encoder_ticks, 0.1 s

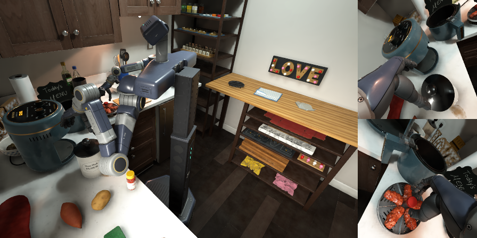R joints 40 86 -99 83 97 -45 -16, 555 -100 122, 0 0 -100, 58 81 0, 44, tips 15 17 125, 23 77 125, 6 76 125, -10 40 66, -22 39 60. L joints 100 60 -32 130 88 -116 11, 270 372 282, 0 0 -100, -100 0 0, 96, tips 15 12 123, 21 -106 124, 4 -106 125, -13 -107 122, -28 -104 102. Torso joints 681. Base. Camera -386 853 818, 28 -78 -56, -93 -37 5
2508,3032,925,2992,3153,1540,1867,44,15,17,125,23,77,125,6,76,125,-10,40,66,-22,39,60,3188,2733,1680,3531,3051,730,2168,96,15,12,123,21,-106,124,4,-106,125,-13,-107,122,-28,-104,102,681,0,0,2048

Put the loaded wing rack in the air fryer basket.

2506,3007,913,2985,3135,1555,1861,44,15,17,125,24,76,125,6,77,125,-10,40,66,-22,39,60,3188,2733,1680,3531,3051,730,2168,96,15,12,123,21,-106,124,4,-106,125,-13,-107,122,-28,-104,102,681,0,0,2048
